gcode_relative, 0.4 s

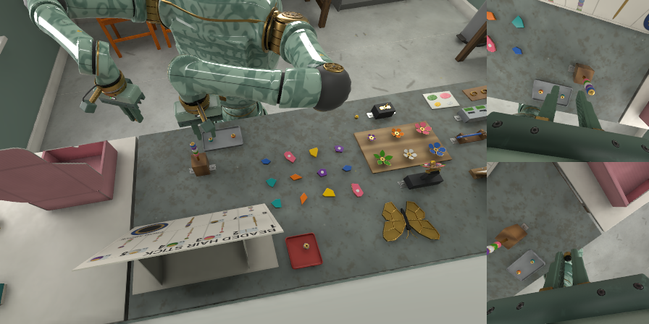R 471 -94 208, -1 0 -100, 14 -99 0, 13. L 441 132 205, 1 0 -100, 58 -82 0, 30. Base. Camera 749 422 756, -42 -24 -87, -42 91 -5

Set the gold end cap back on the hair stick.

T1 G91 G1 X-0.4 Y84.9 Z-1.2 A0.1 B-0.4 C8.4 S7.3
T2 G91 G1 X-47.3 Y68.9 Z1.7
